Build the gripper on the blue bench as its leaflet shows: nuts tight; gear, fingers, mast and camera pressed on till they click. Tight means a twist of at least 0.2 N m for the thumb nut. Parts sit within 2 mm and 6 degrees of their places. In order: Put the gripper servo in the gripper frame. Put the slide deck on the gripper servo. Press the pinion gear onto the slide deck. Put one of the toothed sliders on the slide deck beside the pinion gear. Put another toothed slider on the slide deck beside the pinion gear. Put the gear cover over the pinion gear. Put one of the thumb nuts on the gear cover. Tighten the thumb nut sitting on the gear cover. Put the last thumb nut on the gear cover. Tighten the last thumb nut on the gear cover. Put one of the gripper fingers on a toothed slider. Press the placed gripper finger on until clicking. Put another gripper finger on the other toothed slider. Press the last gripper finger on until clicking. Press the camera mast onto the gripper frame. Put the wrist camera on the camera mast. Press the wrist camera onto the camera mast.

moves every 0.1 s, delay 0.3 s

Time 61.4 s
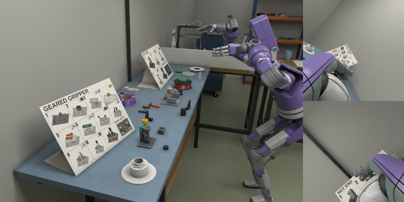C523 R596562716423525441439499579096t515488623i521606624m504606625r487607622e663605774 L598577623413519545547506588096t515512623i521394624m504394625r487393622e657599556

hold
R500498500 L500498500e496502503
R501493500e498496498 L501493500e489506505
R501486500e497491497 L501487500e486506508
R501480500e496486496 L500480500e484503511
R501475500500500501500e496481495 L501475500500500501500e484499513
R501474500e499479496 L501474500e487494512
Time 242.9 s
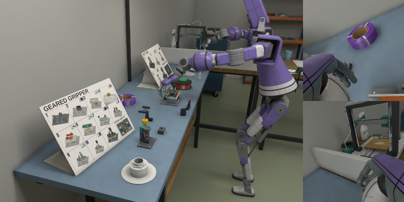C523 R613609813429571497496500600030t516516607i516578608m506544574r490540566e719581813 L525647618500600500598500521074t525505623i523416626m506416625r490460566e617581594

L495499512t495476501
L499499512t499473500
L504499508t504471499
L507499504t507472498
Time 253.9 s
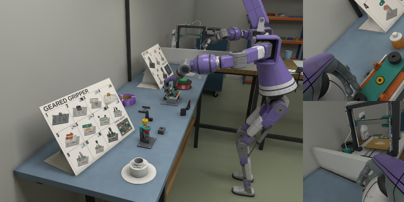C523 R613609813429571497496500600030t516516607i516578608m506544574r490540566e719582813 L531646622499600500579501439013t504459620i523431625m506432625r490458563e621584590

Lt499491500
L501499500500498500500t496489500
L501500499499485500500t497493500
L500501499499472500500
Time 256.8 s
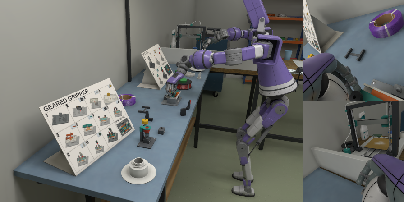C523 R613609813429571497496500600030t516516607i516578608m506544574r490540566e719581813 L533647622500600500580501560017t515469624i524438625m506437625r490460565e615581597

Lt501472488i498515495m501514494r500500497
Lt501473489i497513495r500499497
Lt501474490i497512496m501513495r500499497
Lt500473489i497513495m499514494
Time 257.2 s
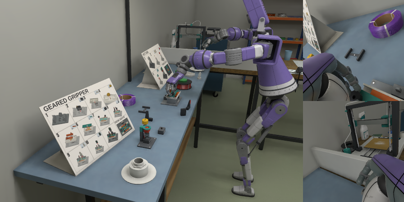C523 R613609813429571497496500600030t516516607i516578608m506544574r490540566e719581813 L533647623500600500580501560014t516468624i525439625m504438625r490460561e615581597

Lt501469487i497515495m499515493r500499498
L500500500500504500500t502464483i497518493m499518491
L500500500500511500500r500499499e506496493
L500500500500516500500r500499499
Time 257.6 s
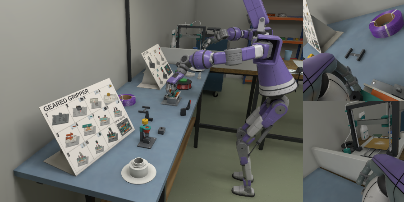C523 R613609813429571497496500600030t516516607i516578608m506544574r490540566e719581813 L533647623500600500580501560015t517468624i524438625m506438625r490459557e615581597

L500500499500518500500
L500500499500518500500
L499500500500518500500t498465483
L499500500500518500500
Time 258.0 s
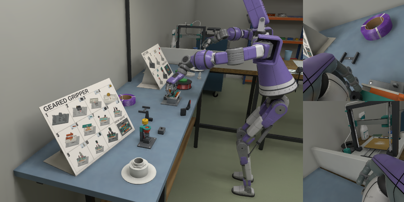C523 R613609813429571497496500600030t516516607i516578608m506544574r490540566e719581813 L533647623500600499589501546013t518467624i525440625m505438625r490457556e617580594

L499500501501518500500
L499500501501518500500
L499499501500519500500t495465483m501514493
L499499502500519500500
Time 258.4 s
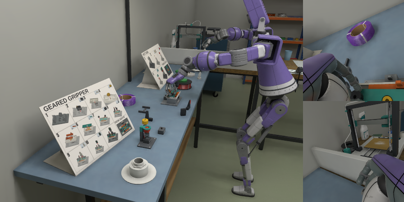C523 R613609812429571497496500600030t516516607i516578608m506544574r490540566e719581813 L533647622500600499597500523013t520468624i525439625m504440624r490457555e620581591

L499500502500519500500
L500500503500519500500t491466483i495519492
L500499503500519500500
L500499503501519500500t489466484
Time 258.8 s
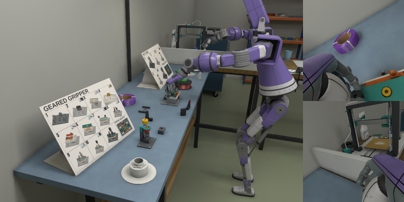C523 R613609812429571497496500600030t516516607i516578608m506544574r490540566e719581813 L533647622500600499600500497012t523467624i525439625m505442624r490457555e623582588

L500499503501519500500e499499501
L500499503500519500500t487467483m501512493
L500499504500519500500
L500499504500519500500t485468483i498522491
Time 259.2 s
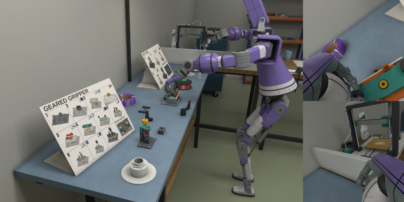C523 R613609812429571497496500600030t516516607i516578608m506544574r490540566e719581813 L533647622500600499597499474011t524466624i523437625m505442624r490457555e623582587

L500499504501519500500
L500499504501515500500
L500499504500509500500
Lt485467483i496520492
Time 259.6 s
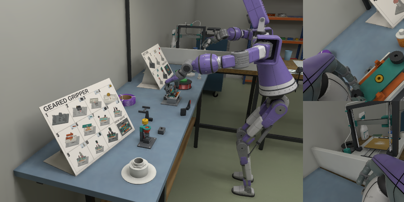C523 R613609812429571497496500600030t516516607i516578608m506544574r490540566e719581813 L533647621500600499585499448011t524466624i524437625m505442624r490457555e622583588

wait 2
Lt495483494i497510497m500506497
L501500505t501500500i499500500m500501500
Lt499501500i500499500m500499500
Lt498501500i501499500m500497500
Lt497501500i501498500m500496500
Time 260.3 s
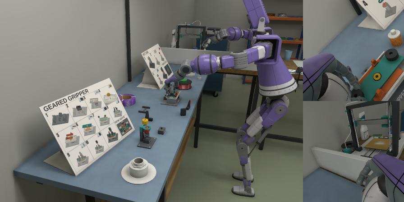C523 R613609812429571497496500600030t516516607i516578608m506544574r490540566e719581813 L533647621500600499580500440011t524466624i525437625m505442624r490457555e621584590

Lt498502500i500497500m500495501
Lt494510500i499492500m501487501r500501504
Lt492512500m501483502r500501505
Lt493508500i499496500m502488501r500501506
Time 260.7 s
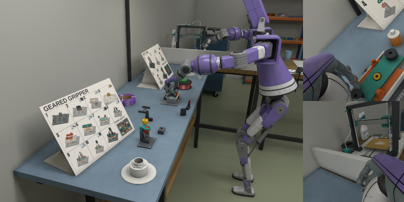C523 R613609812429571497496500600030t516516607i516578608m506544574r490540566e719581813 L533647621500600499579500439016t525469624i526434625m504442623r490457555e621584590

L500500500t496502500m501497500r500501505
Lr500501505
Lt499499500m500502500
hold
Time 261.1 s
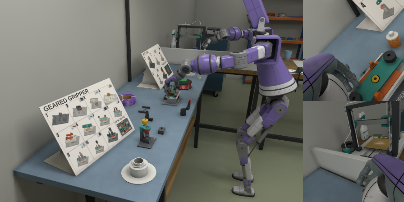C523 R613609813429571497496500600030t516516607i516578608m506544574r490540566e719581813 L533647623500600499579500439038t518479624i525427626m505426625r490458561e621584590

hold
L500498500
L500494500
L500486500
L500477500
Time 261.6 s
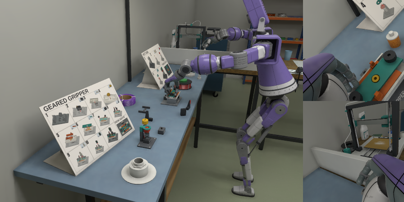C523 R613609813429571497496500600030t516516607i516578608m506544574r490540566e719581813 L533647623500600500579500439036t516479624i524427626m506427625r490459565e621584590

L500475500
L500478499
L500485500
L500493500
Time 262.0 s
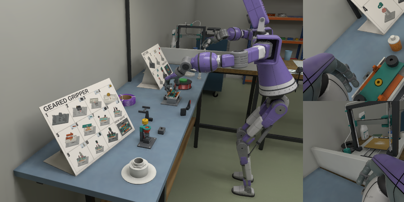C523 R613609813429571497496500600030t516516607i516578608m506544574r490540566e719581813 L533641623500600500579500439036t516478624i524427626m506427625r490459566e621583589

hold
hold
hold
Lt499504501i499495501m500504498
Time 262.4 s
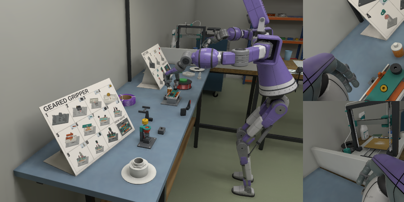C523 R613609813429571497496500600030t516516607i516578608m506544574r490540566e719581813 L533635622500600500579500439036t516478624i524427626m506427625r490459566e622581589

Lt499514502i497485502m499517487
Lt499525501i494477501m499528467
Lt500527498i493476497m500522459
Lt500519497i494484496m501509467
Li498492497m501502487
Li499495498m501500494
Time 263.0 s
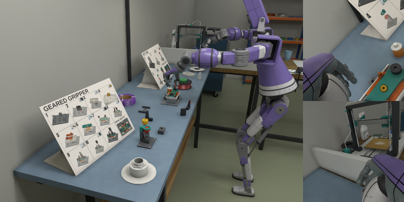C523 R613609813429571497496500600030t516516607i516578608m506544574r490540566e719581813 L533635622500600500579500439045t515488626i522416628m505441616r490459566e622581589

hold
hold
hold
hold
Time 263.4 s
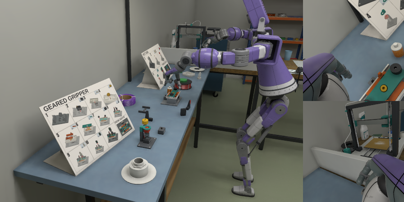C523 R613609813429571497496500600030t516516607i516578608m506544574r490540566e719581813 L533635622500600500579500439069t515512623i516398625m506457577r490459566e622581589

L502500504502497500500t500492501i499503500
L504500508504494499500t500486501i499509500
L507500513506489497500t501485501i500509500e505496495
L510501518507485496500t500487500i500506499e507495494
L511501520508483496500t500487500i500508499
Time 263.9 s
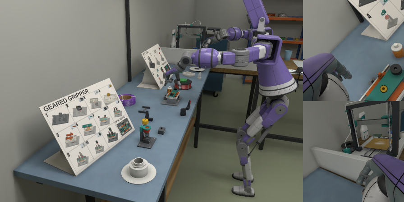C523 R613609813429571497496500600030t516516607i516578608m506544574r490540566e719581813 L533635623500600501580500440066t515510624i515401626m506457575r490459566e622581588

L512501521509483496500t500487500i500510500
L512502521509483496500t500488500i500511500
L512501521509482497500t500490500i500512500
L512501522510482497500t500501500i500505500
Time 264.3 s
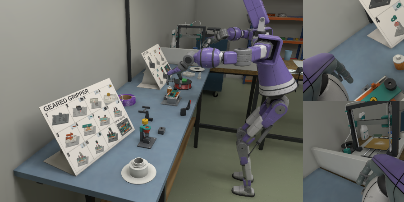C523 R613609813429571497496500600030t516516607i516578608m506544574r490540566e719581813 L537635631504599511590501457042t515491624i515412626m506457575r490459566e625579586

L512501521510483498500t501493499i501510499m500500498r500500499
L513501521510483498500t500501500i500503500m500500499r500500501
L513502521510482499500t500497500i500503500
L513502521510482500500t500490498i501511498r500500499
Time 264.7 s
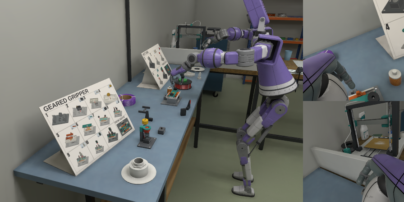C523 R613609813429571497496500600030t516516607i516578608m506544574r490540566e719581813 L542635640504597525598501482023t515480624i515426626m506457575r490459566e627580584

L513502521510482501500t500499500i500501500m500500501r500501500
L513501522510482501500t500495499i500505499
L513502522509482502500t500504501i499495501r500500501
L514502522509482503500e492502507
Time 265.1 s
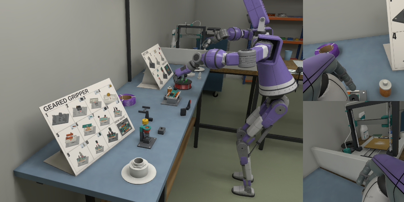C523 R613609813429571497496500600030t516516607i516578608m506544574r490540566e719581813 L547636650496592539600501508015t515475624i516433625m506457573r490459566e629581582

L514502522509482504500
L513501523509483505500
L513501523509483505500
L514502523509482505500
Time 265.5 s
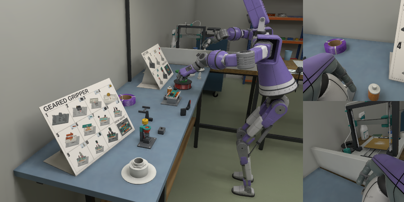C523 R613609813429571497496500600030t516516607i516578608m506544574r490540566e719581813 L552636658484587547595501531014t515474624i515433625m507457574r490460566e628582584

L514502523509482505500
L511502519507485504500
L508501514505489503500e485506518
L505501508503494502500e491502511
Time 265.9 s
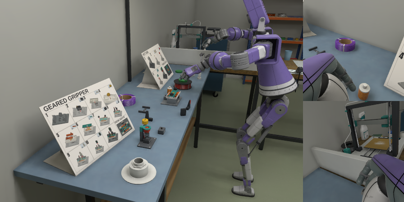C523 R613609813429571497496500600030t516516607i516578608m506544574r490540566e719581813 L558636669462577551582502557017t515476624i515431625m507457574r490460566e621586590

hold
hold
hold
hold
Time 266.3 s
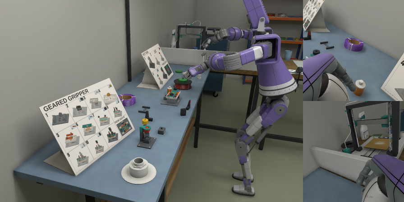C523 R613610813429571497496500600030t516516607i516578608m506544574r490540566e719581813 L561637675450571550571501570017t515476624i515431625m507457574r490460566e615589597

hold
B501502504
B501508515
B502516531
B503523546
B504528557
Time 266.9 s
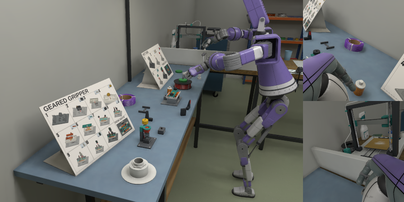C523 R613609812429571497495500600030t516516607i516578608m506544574r490540566e718581813 L561636675450571550571501570017t515476624i515431625m507457574r490460566e615589597

B505532564
B505533565
L500500500 B504531560
B503526551
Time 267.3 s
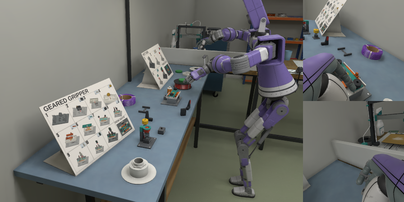C523 R594609792430571488483500599030t516516607i516578608m506544574r490540566e699581806 L560637649444571543562501579017t515476624i515431625m507457574r490460566e623589579

B502519540
B501511524
hold
hold
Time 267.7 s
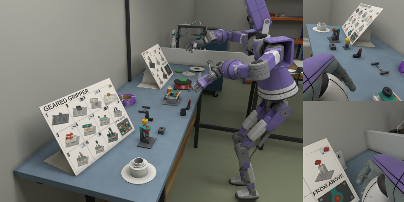C523 R571609758434571476466500594030t516516607i516578608m506544574r490540566e672581791 L563637611437571533547500588017t515476624i515431625m507457574r490460566e638589554

hold
hold
hold
L499512499
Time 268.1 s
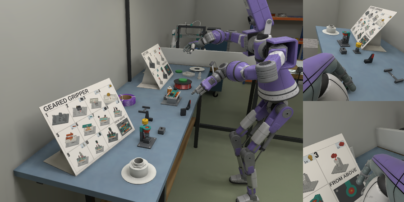C523 R568609750435571473462500592030t516516607i516578608m506544574r490540566e667581787 L566637603436571530543500590017t515476624i515431625m507457574r490460566e643589548

L499524500
L499530500
L499528499501500500500e501517503
L499518499e502513501
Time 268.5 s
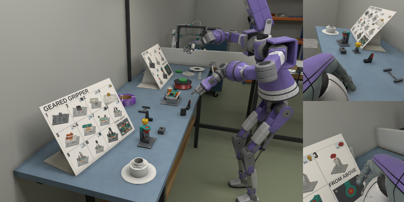C523 R568609750435571473462500592030t516516607i516578608m506544574r490540566e667581787 L565638603436571530543501590017t515476624i515431625m507457574r490460566e642590549

Le502506500
hold
hold
L498506501
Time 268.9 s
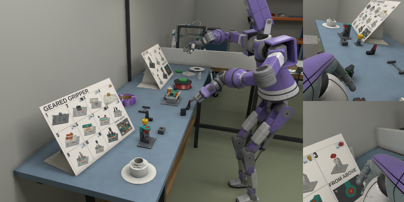C523 R568609750435571473462500592030t516516607i516578608m506544574r490540566e667581787 L565649603436571531543500590017t515476624i515431625m507457574r490460566e642596550

L494512503
L491517505e496516507
L491519505e498521508
L493516503e499517506
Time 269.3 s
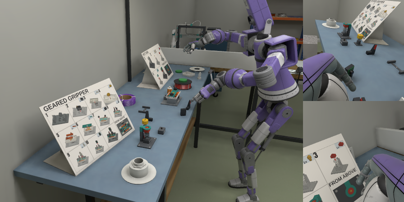C523 R568609750435571473462500592030t516516607i516578608m506544574r490540566e667581787 L564650603436570531543500590017t515476624i515431625m507457574r490460566e642597550

L495510502e500511504
hold
hold
hold
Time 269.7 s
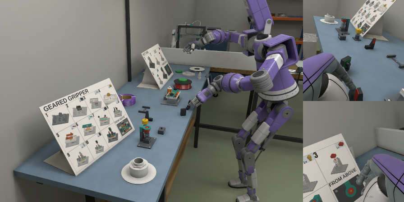C523 R568609750435571473462500592030t516516607i516578608m506544574r490540566e667581787 L561657605436571531543500590017t515476624i515431625m507457574r490460566e641604553

hold
Lt500497500i500503500
Lt500495500i500505500
Lt500495500i500505500
Lt499495500i500506500
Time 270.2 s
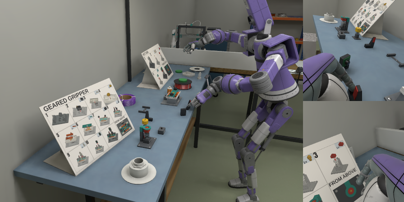C523 R568609750435571473462500592030t516516607i516578608m506544574r490540566e667581787 L560658605436570531543500590017t515476624i515431625m507457574r490460566e641605554

Lt500496500i501506500
Lt500496500i501506500
Lt500496500
Lt500497499i500504498r500500499
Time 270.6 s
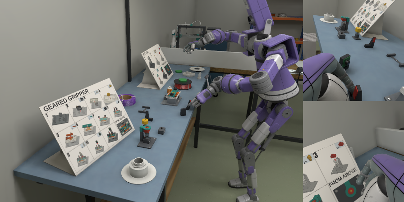C523 R568609750435571473462500592030t516516607i516578608m506544574r490540566e667581787 L560658605436570531543500590008t515470624i515438626m507457574r490460566e641605554

Lt501492498i501508497m500500497r500500497
Lt501489496i502512496
Lm500500497r500500497
Lt501488496m500500497r500500497
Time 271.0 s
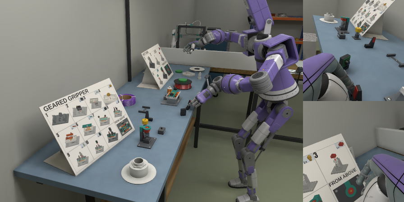C523 R568609750435571473462500592030t516516607i516578608m506544574r490540566e667581787 L560658605436570531543500590005t515469625i516440625m507457574r490460566e641605554

Lm500500497r500500497
Lm500500497r500500497
hold
Lt501489497m500500497r500499497
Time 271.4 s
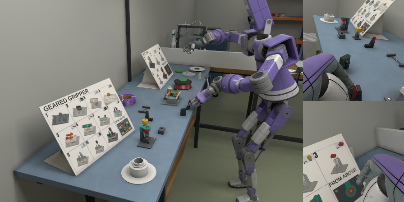C523 R568609750435571473462500592030t516516607i516578608m506544574r490540566e667581787 L560658605436570531543500590004t515468624i516441625m507456570r490460561e641605554

hold
Lm500500497r500499498
hold
Lm500499498r500499499
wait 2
L500497501
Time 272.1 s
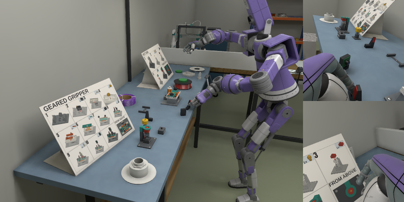C523 R568609750435571473462500592030t516516607i516578608m506544574r490540566e667581787 L560658605436570531543500590005t515468624i516441625m507456564r490458556e641605554

L500493501
L500485500500501500500
L499477500
L497470503500504500500
L495467507500509500500
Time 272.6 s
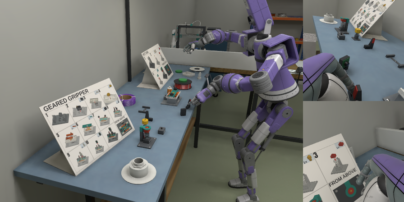C523 R568609750435571473462500592030t516516607i516578608m506544574r490540566e667581787 L560657606436570531543500590005t515468624i516441625m507455563r490458556e641605554

L491465510500515500500e504479491
L489468512500518500500e504479492
L488471514500520500500e504482493
L488477514500520500500e503486495
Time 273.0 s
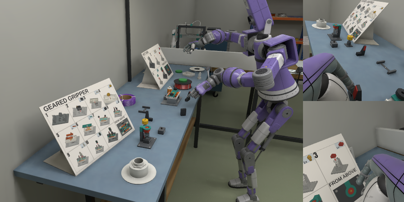C523 R568609750435571473462500592030t516516607i516578608m506544574r490540566e667581787 L559643608439571537552500586005t515468624i516441625m507455563r490458556e642600551

L488484514500520500500e501489497
L488492514500520500500e499492500
L487497515500521500500
L487499515501521500500t502489497m500500499r500499500
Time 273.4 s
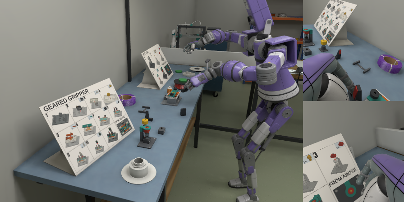C523 R568610750435571473462500592030t516516607i516578608m506544574r490540566e667581787 L555633614451571550571500570005t515468624i516441625m507455563r490458556e643592549

L488502515501520500500
L488501515500519500500
L488501516500520500500
L487500515500520500500
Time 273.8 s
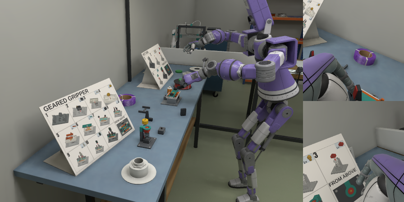C523 R568609750435571473462500592030t516516607i516578608m506544574r490540566e667581787 L550631621468571563589500545005t515468624i516441625m507455563r490457556e641589549

L487499514500519500500
L487499514499518500500e483506516
L487500514500518500500
L488501516500520500500
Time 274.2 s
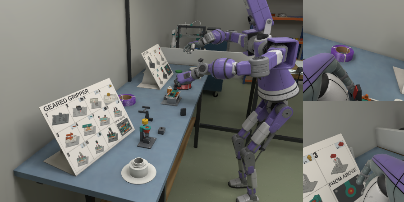C523 R568609750435571473462500592030t516516607i516578608m506544574r490540566e667581787 L545631628490571570599500514005t515468624i516441625m507455563r490457556e635584554

L488501516500520501500
L489505516500519501500
L493511512501514501500
L497516507500507500500
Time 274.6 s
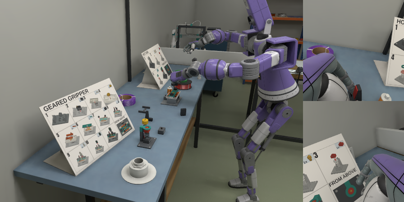C523 R568609750435571473462500592030t516516607i516578608m506544574r490540566e667581787 L540631634510571570599499486005t515468624i516441625m507455563r490457556e627590562

L499516502500502500500
L499512500
L500507499
hold
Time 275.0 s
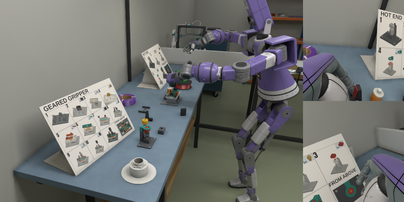C523 R568609750435571473462500592030t516516607i516578608m506544574r490540566e667581787 L538636639521570568595500470005t515468624i516441625m507455563r490457556e620597573

L500500500
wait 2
L500500500499499500500
L500501499499498500500
L500502499500498501500
